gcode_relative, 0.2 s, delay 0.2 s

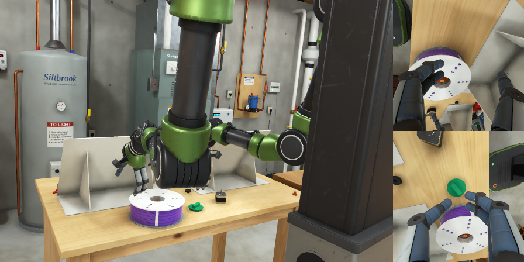R 558 -197 962, -3 2 -100, -97 23 3, 24, tips 0 -21 145, 12 20 147, -12 20 146. L 598 66 989, 26 -9 -96, 95 18 24, 100, tips 0 82 141, 12 -35 148, -12 -34 147. Base. Camera -352 569 1379, 77 -62 -17, -62 -78 7

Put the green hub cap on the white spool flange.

T1 G91 G1 X0.4 Y0.2 Z-0.6
T2 G91 G1 X-11.4 Y39.0 Z3.0 A0.2 B0.1 C3.8 S99.6
